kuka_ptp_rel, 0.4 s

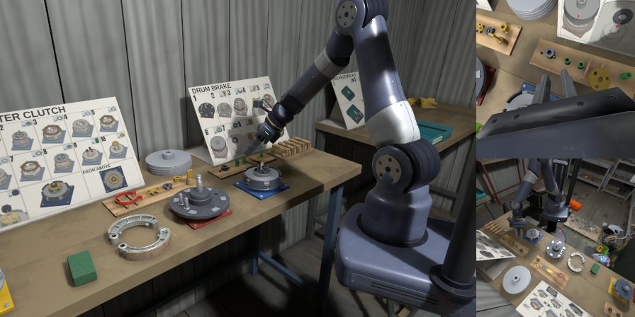R joints 35 35 99 58 32 87, 527 -203 87, 60 13 -79, 20 -98 -2, 23. Torso joints 499. Base. Camera 118 814 517, 37 -84 -39, -91 -41 1

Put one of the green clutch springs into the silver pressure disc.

PTP_REL {A1 0.76, A2 5.52, A3 -6.22, A4 -0.86, A5 0.98, A6 -0.02}
